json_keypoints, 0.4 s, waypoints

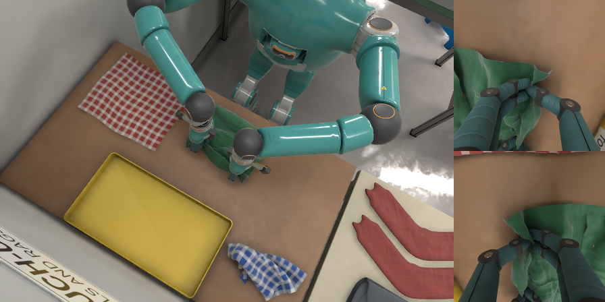R 561 -71 814, 1 1 -100, -100 1 -1, 0, tips 0 -5 142, 12 6 143, -12 6 143. L 579 68 814, -1 0 -100, 100 0 -1, 0, tips 0 5 142, 12 -6 144, -12 -6 144. Base. Camera 823 101 1669, -31 -10 -95, -49 87 7
{"right": {"points": [559.3, -72.7, 933.7, 570.7, -71.2, 813.8, 550.7, -71.0, 813.6], "thumb": [0.0, -5.3, 141.5], "index": [11.5, 5.8, 143.2], "middle": [-11.5, 5.5, 143.4]}, "left": {"points": [580.0, 68.6, 933.9, 589.1, 68.3, 813.8, 569.1, 68.4, 814.0], "thumb": [0.0, 5.2, 141.6], "index": [11.5, -5.6, 143.6], "middle": [-11.5, -6.0, 143.6]}, "base": [0.0, 0.0, 0.000]}

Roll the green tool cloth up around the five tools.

{"right": {"points": [557.8, -72.7, 945.0, 568.4, -71.4, 825.1, 548.4, -71.3, 825.0], "thumb": [0.0, 15.1, 128.7], "index": [11.5, -10.6, 135.3], "middle": [-11.5, -10.1, 135.6]}, "left": {"points": [575.8, 69.5, 947.4, 586.1, 69.0, 827.5, 566.1, 69.1, 827.4], "thumb": [0.0, -15.8, 128.6], "index": [11.5, 11.0, 135.4], "middle": [-11.5, 10.8, 135.4]}, "base": [0.1, 0.0, 0.000]}
